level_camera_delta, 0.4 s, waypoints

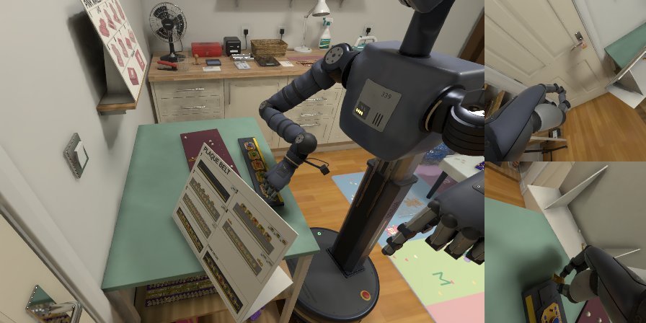R 125 652 629, -23 96 17, -62 -1 -78, 2, tips 14 34 124, 17 57 126, 6 45 63, -10 43 56, -22 42 51. L 275 305 206, 0 100 0, 93 0 37, 0, tips 33 -78 94, 28 -110 122, 5 -40 64, -10 -38 59, -22 -37 55. Base. Camera 718, 2 62 78, 100 -3 0

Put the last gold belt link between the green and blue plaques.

R472501583501558500498t502515495i502485494m500500500r500500500l500500500 L500500500t500500500i500501500m500500500r500500500l500500501 B500500500
